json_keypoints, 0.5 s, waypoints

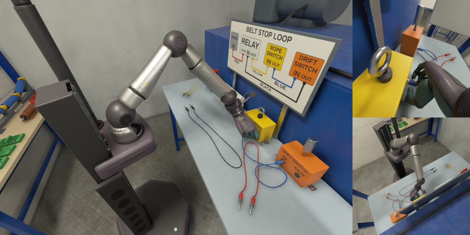R 584 -264 30, 34 -13 -93, -36 -93 0, 14, tips 15 26 106, 17 67 107, 6 44 68, -10 41 59, -21 39 54. Base. Camera 0 -566 652, 37 69 -62, 83 -55 -11
{"arm": {"points": [543.0, -248.5, 141.8, 590.4, -248.6, 30.3, 578.0, -280.4, 30.2], "thumb": [15.2, 26.3, 106.4], "index": [17.4, 66.5, 107.1], "middle": [6.4, 44.4, 67.9], "ring": [-9.8, 41.0, 59.0], "little": [-21.3, 39.2, 53.7]}, "base": [0.0, 0.0, 0.000]}

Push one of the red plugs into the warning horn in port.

{"arm": {"points": [496.6, -226.1, 181.8, 541.4, -240.7, 70.2, 521.7, -266.0, 70.3], "thumb": [17.0, 27.3, 105.7], "index": [17.1, 66.4, 107.2], "middle": [6.4, 43.4, 74.4], "ring": [-9.8, 40.3, 65.9], "little": [-21.4, 39.3, 57.1]}, "base": [-0.4, 0.1, 0.000]}
